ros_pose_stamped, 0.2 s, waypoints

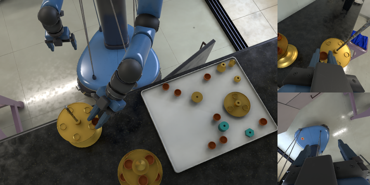R 240 -220 -1, 0 0 -100, 0 -100 0, 94. L 656 -54 179, 50 -58 -65, -76 -65 0, 29. Base. Camera 910 74 1062, -37 3 -93, 8 100 0
right_pose: {position: {x: 0.2401, y: -0.2198, z: -0.0007}, orientation: {x: 1.000, y: 0.000, z: 0.000, w: 0.000}}
right_gripper: {position: 0.0940}
left_pose: {position: {x: 0.6565, y: -0.0535, z: 0.1794}, orientation: {x: 0.825, y: -0.378, z: 0.381, w: 0.176}}
left_gripper: {position: 0.0288}
base: {forward: 0.0000, left: 0.0000, turn_left: 0.000}

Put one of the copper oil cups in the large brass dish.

right_pose: {position: {x: 0.2400, y: -0.2199, z: -0.0007}, orientation: {x: 1.000, y: 0.000, z: 0.000, w: 0.000}}
left_pose: {position: {x: 0.6775, y: -0.0976, z: 0.1819}, orientation: {x: 0.802, y: -0.423, z: 0.373, w: 0.198}}
left_gripper: {position: 0.0232}
base: {forward: 0.0000, left: 0.0001, turn_left: 0.000}
